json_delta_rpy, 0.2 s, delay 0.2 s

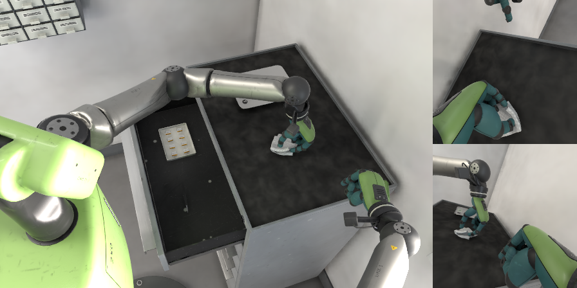R 690 29 259, -6 56 -83, 46 75 47, 0, tips 21 44 80, 18 48 125, 6 43 74, -10 40 66, -22 38 60. L 620 217 202, -34 19 -92, -81 44 39, 15, tips 15 -26 124, 15 -69 125, 7 -43 75, -10 -40 66, -21 -39 59. Camera 230 -289 1049, 18 56 -81, 95 -30 0

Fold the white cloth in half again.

{"left": {"position": {"x": 0.3, "y": -0.3, "z": -0.4}, "grip": 0.06, "thumb": {"thumb_x": -0.9, "thumb_y": -2.4, "thumb_z": 0.0}, "index": {"index_x": 0.1, "index_y": 3.0, "index_z": 0.1}}}
